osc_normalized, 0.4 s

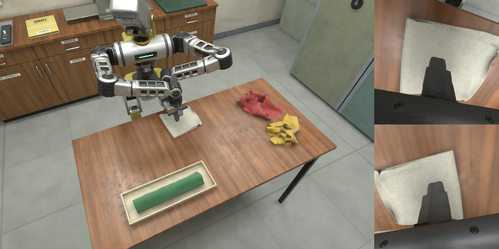R 390 72 921, -1 3 -100, 19 -98 -3, 0. L 263 72 902, -1 4 -100, -19 98 4, 0. Base. Camera 1185 -157 1845, -61 22 -76, 33 94 1

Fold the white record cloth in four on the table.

[-0.006, -0.009, -0.125, -0.009, -0.004, 0.000, 1.00, 0.005, -0.042, -0.097, -0.024, -0.006, 0.000, 0.99, 0.000, 0.000, 0.000]
